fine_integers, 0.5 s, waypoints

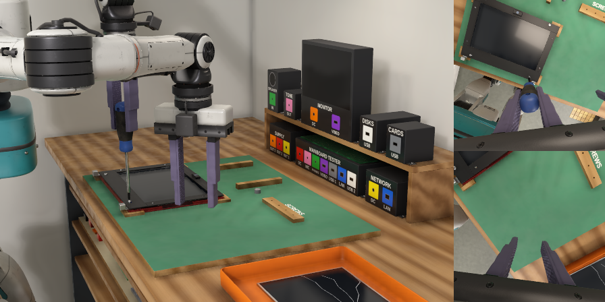R 395 -332 98, 0 0 -100, 82 -57 0, 50. L 308 -105 193, 0 0 -100, 57 -82 0, 31. Base. Camera 112 -1463 489, 28 93 -25, 96 -29 -2
39453,-33202,9824,27793,14589,22,4976,30814,-10519,19251,-29978,-9305,-39,3101,0,0,0

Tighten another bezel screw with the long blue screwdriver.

39462,-33199,9828,27790,14588,28,4976,30763,-10457,18411,-31146,-4019,-63,38,5,5,-2
